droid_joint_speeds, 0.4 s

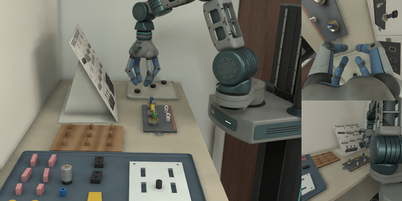R joints -42 102 18 101 -1 62 24, 379 -216 92, 0 1 -100, 12 -99 -1, 37, tips 0 -28 157, 28 0 157, 0 28 157, -28 0 157. Torso joints 550. Base. Camera 873 1170 504, -34 -89 -32, -94 34 4

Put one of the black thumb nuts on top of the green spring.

[0.50, -0.17, 0.34, -0.44, 0.03, 0.08, -1.06, 0.77, 0.000, 0.000, 0.000, 0.000, 0.000, 0.000, 0.000, 0.000, 0.000, 0.000, 0.000, 0.000, 0.000, 0.000, 0.000, 0.000]
